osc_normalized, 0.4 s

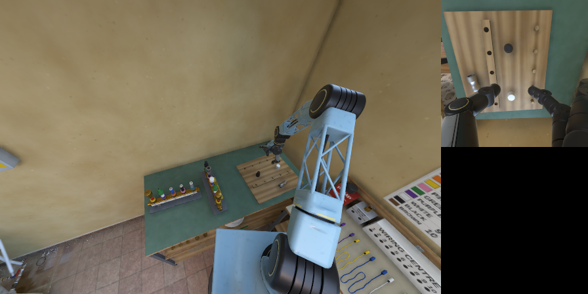R 767 -147 198, 4 2 -100, 93 37 5, 56, tips 0 -41 176, 30 124 158, 0 38 178, -30 125 157. Base. Head 3 47. Camera 20 207 1104, 68 4 -73, 5 -100 0

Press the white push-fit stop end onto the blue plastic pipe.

[0.215, -0.539, -0.377, 0.000, 0.000, 0.000, 0.27, 0.000, 0.000, 0.000, 0.000, 0.000, 0.000, 0.000, 0.000, 0.000, 0.000, 0.000, 0.000, 0.000, 0.000, 0.000, 0.000, 0.000]
